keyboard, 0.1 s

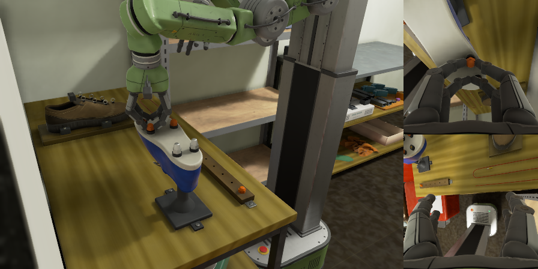R -29 270 1167, -18 87 -45, -44 34 83, 126, tips 18 -74 147, 18 74 147, -18 74 147, -18 -74 147. L -118 343 718, -3 99 17, -99 -1 -11, 11, tips 18 13 146, 18 -14 146, -18 -5 143, -18 6 143. Base. Camera 538, 1 47 88, 100 -2 0

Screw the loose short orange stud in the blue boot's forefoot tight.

L> d3 e11 x11
